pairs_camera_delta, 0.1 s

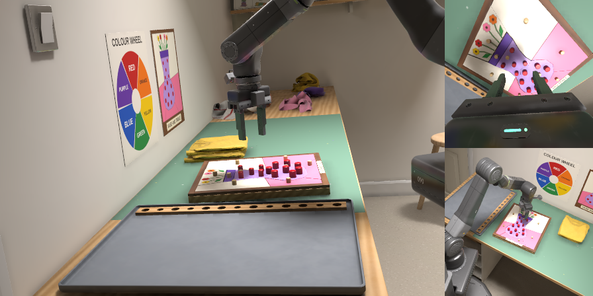R 80 -40 1364, 9 97 23, 79 -21 57, 59. Base. Camera 420, -10 -97 -23

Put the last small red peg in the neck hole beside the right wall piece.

position x=+37 y=-25 z=-32 rotation rx=-0.1 ry=+0.0 rz=-0.1 grip=+40 | base forward=+0 left=+0 turn_left=+0.0
